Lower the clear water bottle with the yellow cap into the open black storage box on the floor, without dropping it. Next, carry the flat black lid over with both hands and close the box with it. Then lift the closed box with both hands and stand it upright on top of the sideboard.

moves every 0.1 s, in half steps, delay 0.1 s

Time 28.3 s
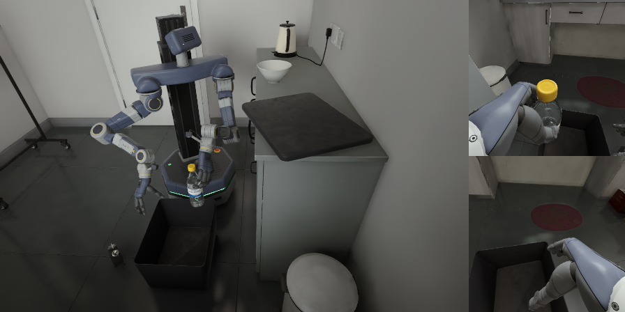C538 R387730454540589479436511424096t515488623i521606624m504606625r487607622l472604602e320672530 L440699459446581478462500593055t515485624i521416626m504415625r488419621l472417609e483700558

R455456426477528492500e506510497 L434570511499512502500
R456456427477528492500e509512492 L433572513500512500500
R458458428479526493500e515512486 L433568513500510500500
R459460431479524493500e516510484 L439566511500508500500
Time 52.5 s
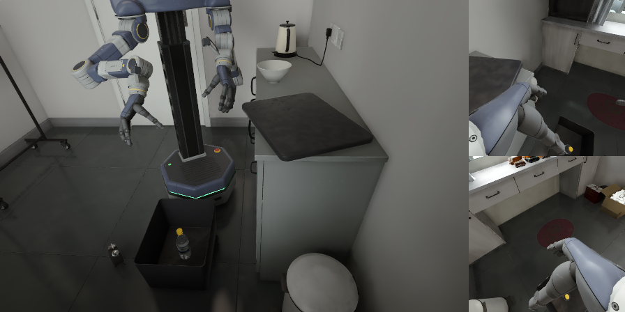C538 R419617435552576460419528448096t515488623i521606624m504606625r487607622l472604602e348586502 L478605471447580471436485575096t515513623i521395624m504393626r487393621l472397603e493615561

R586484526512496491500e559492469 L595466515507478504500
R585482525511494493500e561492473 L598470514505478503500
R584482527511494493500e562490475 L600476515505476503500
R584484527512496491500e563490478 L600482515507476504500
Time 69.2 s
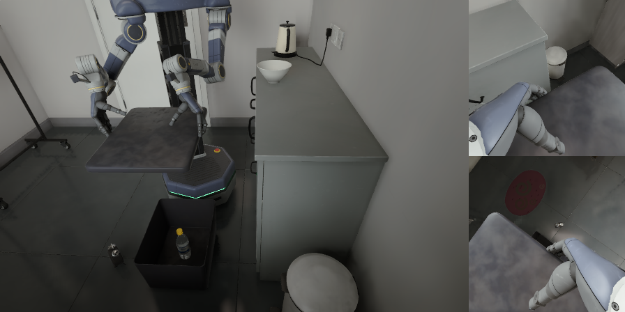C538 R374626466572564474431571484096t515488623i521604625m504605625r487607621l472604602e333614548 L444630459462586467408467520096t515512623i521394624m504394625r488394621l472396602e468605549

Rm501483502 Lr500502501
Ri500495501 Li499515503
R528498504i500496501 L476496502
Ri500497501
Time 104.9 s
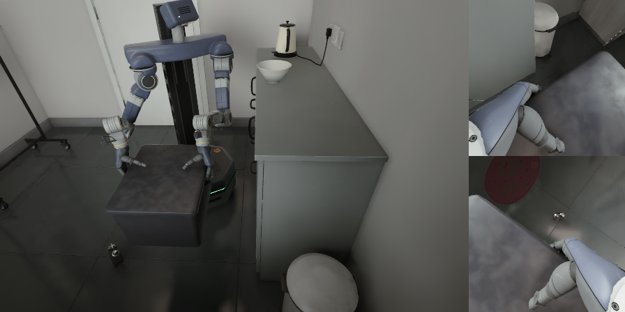C538 R379687467572565477431572489096t515488623i521606624m504607625r488607622l472604602e341672547 L445689463437570467422446533096t516510623i521391623m504391624r487393621l472396602e474669559

R546458503e513468501 L453454506e491458500
R546458503e513468501 L452454507e491458500
R545460505e515468502 L452456507e491458500
R545464505e516470504 L451460505e491460500
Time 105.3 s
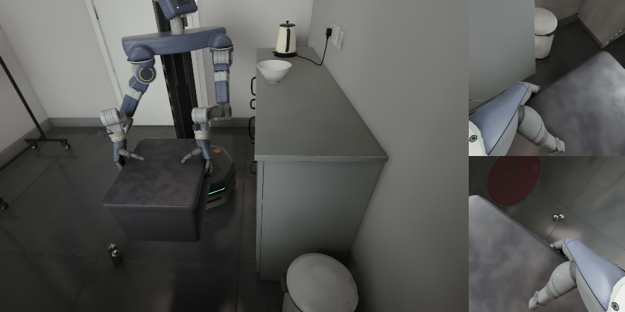C538 R379678467572565477431572489096t515488623i521606624m504607625r488607622l472604602e341663547 L445680463437570467422446533096t516510623i521391623m504391624r487393622l472396602e475660560

R546470503m500468501e517472507 L451466505e490462501
R546476503e516480504 L453472506e490470501
R545482505r500497500e515492502 L452480507t498497501e491482500
R545490505e513502501 L450486506e492492498
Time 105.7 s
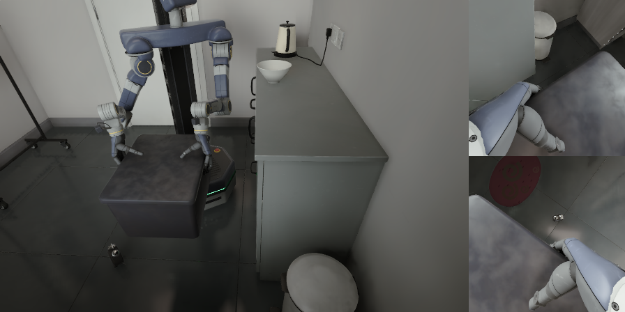C538 R379673467572565477431572489096t515488623i521606624m504607625r488607622l472604602e341657548 L445675463437570467423446533096t516510623i521391623m504391624r487393622l472396602e475654560

L451490505
Lt498497500
Rr500498501
hold
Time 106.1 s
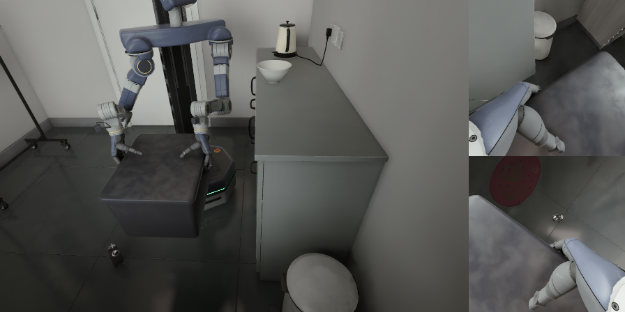C538 R379673467572565477431572489096t515488623i521606624m504607625r488607621l472604602e341657548 L445675463437570467423446533096t515510623i521391623m504391624r487393622l472396602e475653560

Ri499475505 Lt498497501
Lt498497501i502518505
hold
hold
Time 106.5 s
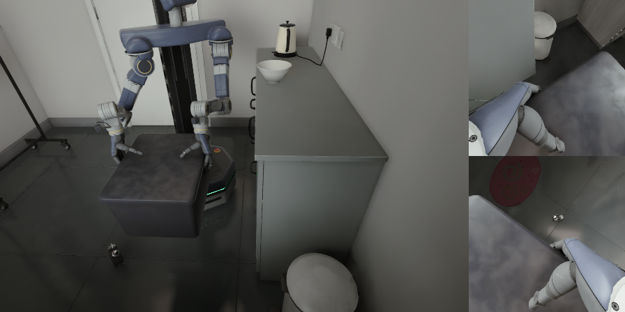C538 R379673467572565477431572489096t515488623i521606624m504607625r488607621l472604602e341657547 L445675463437570467423446533096t515510623i522391623m504391624r488393622l472396602e475653560

R548494504r500497501 L452490507t498497500
R548486504e513496501 L452482507e489488499
R545478505e515488502 L453474506e489478499
R545472505e515482502 L451468505i501517505e491472500
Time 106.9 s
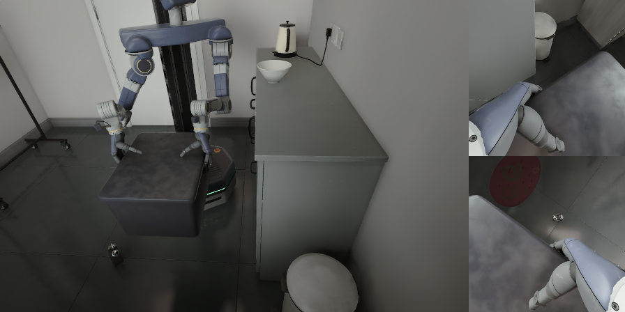C538 R379670467572565477431572489096t515488623i521606624m504607625r488607621l472604602e341655547 L445672463437570467423446533096t516510623i522391623m504391624r488393622l472396602e474651560

R545468505e513478501 L450464506e491468500
R546462503e513472501 L453458506e491462500
R546456503r500498502e512468500 L453452506e490458497
R545450505e509466496 L453444506e491456495
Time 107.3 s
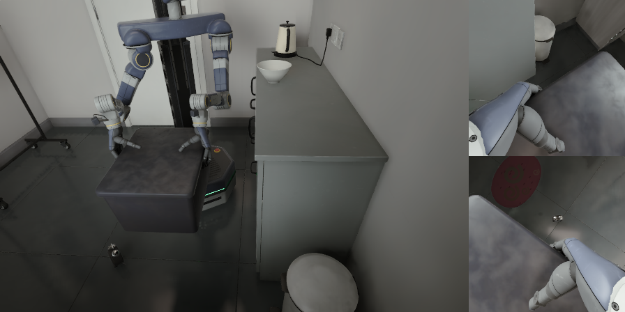C538 R379662467572565477431572489096t515488623i521606624m504607625r487607622l472604602e341647547 L445664463437570467423446532096t516510623i522391623m504391624r488393622l472396602e475643560

R545448505e509466496 L450444506r500514503e491456495
R546454503e513468498 L450452506i500518505e490458497
R546460503i500475505r500498500e515470502 L453456506e489460499
R547462506e515470502 L453458506e491460500
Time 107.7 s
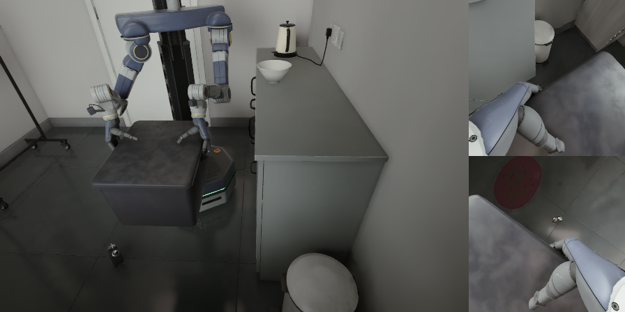C538 R379652467572565477431572489096t515488623i521606624m504607625r487607622l472604602e341638547 L445654463437570467422446533096t515510623i521391623m504391624r487393622l472396602e474634559

R545460505e513470501 L452456507e491460500
R545456505r500497500e512468500 L452454507e489460499
R545458505i500476505e513470501 L450456506e489458499
R545458505e513468501 L451454505r501514503e492458498
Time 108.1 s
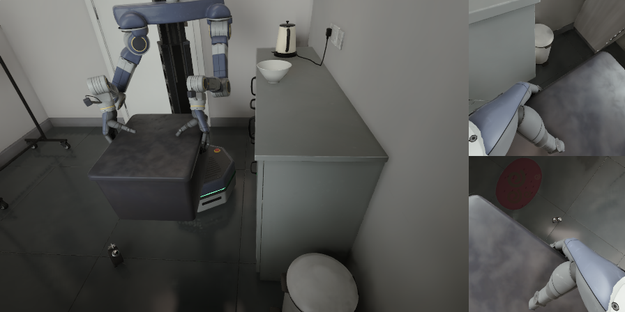C538 R379643467572565477431572489096t515488623i521607624m504608625r487607621l472604602e341629547 L445645463437570467422446532096t515510623i521391623m504391624r487393622l472396602e474626559

R546460503e513468501 L453456506e492458498
R548458504e514468499 L452452507e491458500
R547458506e513468501 L452454507e491458500
R545458505m501468501e513468501 L452456507e491458500
